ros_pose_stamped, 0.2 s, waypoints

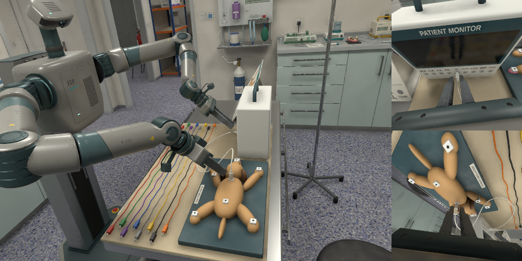R 732 -177 134, 45 45 -77, -74 67 -4, 18. L 700 236 99, 71 7 -71, 11 -99 1, 18. Base. Camera 899 -871 641, -29 85 -44, 96 27 -10
right_pose: {position: {x: 0.7315, y: -0.1770, z: 0.1337}, orientation: {x: -0.387, y: 0.857, z: 0.118, w: 0.318}}
right_gripper: {position: 0.0178}
left_pose: {position: {x: 0.7004, y: 0.2361, z: 0.0989}, orientation: {x: -0.922, y: -0.050, z: -0.383, w: 0.017}}
left_gripper: {position: 0.0178}
base: {forward: 0.0000, left: 0.0000, turn_left: 0.000}

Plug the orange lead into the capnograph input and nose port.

right_pose: {position: {x: 0.7175, y: -0.1909, z: 0.1738}, orientation: {x: -0.439, y: 0.862, z: 0.067, w: 0.243}}
left_pose: {position: {x: 0.6814, y: 0.2346, z: 0.1254}, orientation: {x: -0.914, y: -0.133, z: -0.378, w: 0.056}}
base: {forward: 0.0001, left: 0.0000, turn_left: 0.000}
